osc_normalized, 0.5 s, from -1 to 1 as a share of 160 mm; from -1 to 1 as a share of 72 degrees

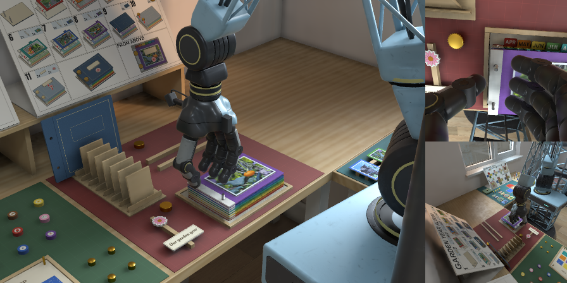R 475 112 79, 1 2 -100, 13 -99 -1, 30, tips 0 -26 176, 30 27 178, 0 27 178, -30 24 178. Camera -335 735 747, 68 -54 -50, -62 -78 0

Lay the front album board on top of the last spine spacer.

[0.229, -0.005, 0.045, 0.119, -0.115, 0.091, 0.48, 0.000, 0.000, 0.000, 0.000, 0.000, 0.000, 0.000, 0.000, 0.000, 0.000, 0.000, 0.000]
